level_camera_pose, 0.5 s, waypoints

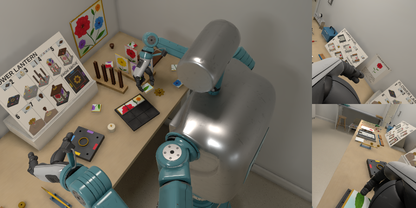R -63 1092 927, 24 93 -28, -76 0 -65, 30, tips 17 13 124, 15 71 125, 7 45 63. L -291 704 391, -23 33 92, 88 -34 34, 96, tips 15 12 123, 21 -106 124, 4 -106 125. Base. Camera 1279, -1 80 60, 100 2 0
R484773482524593472424500435030t500500500i500500500m500500500 L427676348477533592588466534096t500500500i500500500m500500500 B500500500

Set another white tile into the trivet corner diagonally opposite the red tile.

R484794482524593471423500436015t499508499i501492499 L427676348477533591588466535096
